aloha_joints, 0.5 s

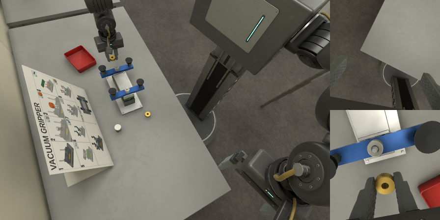R joints 101 50 -123 119 -65 -6 -96, 428 -347 150, 0 0 -100, 95 -31 0, 26. L joints 138 33 -133 94 -75 37 141, 533 342 434, 0 0 -100, 0 -100 0, 110. Torso joints 839. Base. Camera 714 206 840, -38 -25 -89, -73 67 12
[2.401, 0.580, -2.316, 1.642, -1.312, 0.650, 2.458, 1.00, 1.757, 0.875, -2.146, 2.085, -1.135, -0.099, -1.669, 0.24, 0.839, 0.000, 0.000, 0.000]

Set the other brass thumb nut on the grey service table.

[2.396, 0.584, -2.315, 1.649, -1.307, 0.642, 2.465, 1.00, 1.549, 0.968, -2.106, 1.964, -1.057, -0.210, -0.737, 0.16, 0.842, 0.000, 0.000, 0.000]
